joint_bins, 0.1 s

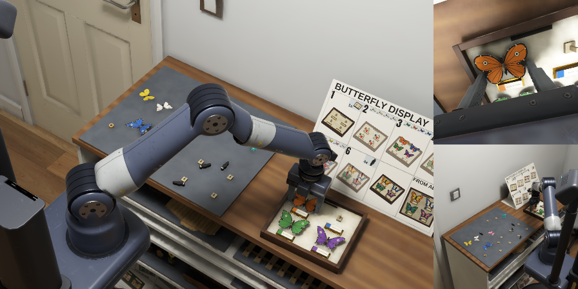R joints 43 58 61 1 61 -47, 483 -391 38, 2 1 -100, 6 -100 -1, 72. Torso joints 527. Base. Camera -619 -777 1443, 59 37 -72, 55 -83 3

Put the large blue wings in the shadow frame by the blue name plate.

127 125 129 128 130 129 180 128 128 128 128
